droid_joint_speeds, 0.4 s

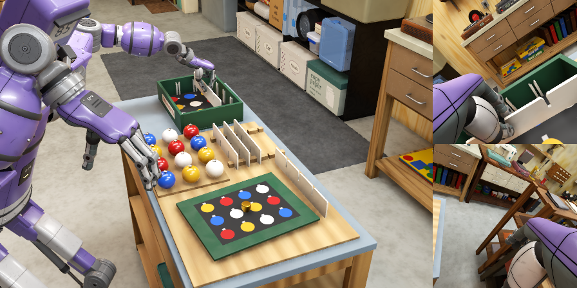R joints 137 54 -50 100 -100 113 -141, 489 -271 408, 0 0 -100, 100 0 0, 96, tips 15 -12 123, 21 106 124, 4 106 125, -13 107 122. L joints 109 116 -91 89 84 -37 20, 312 702 85, 6 2 -100, -76 -64 -7, 0, tips 15 -39 124, 24 -53 126, 6 -54 125, -10 -43 56. Torso joints 347. Base. Camera 815 -796 825, -25 81 -53, 96 29 -2

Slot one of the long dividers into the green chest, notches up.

[0.00, 0.00, 0.00, 0.00, 0.00, 0.00, 0.00, 0.00, 0.000, 0.000, 0.000, 0.000, 0.000, 0.000, 0.000, 0.000, 0.000, 0.000, 0.000, 0.000, -0.03, -0.06, -0.19, -0.04, -0.04, 0.22, 0.07, 1.00, 0.000, 0.000, 0.000, 0.000, 0.000, 0.000, 0.000, 0.000, 0.000, 0.000, 0.000, 0.000, 0.000, 0.000, 0.000, 0.000]
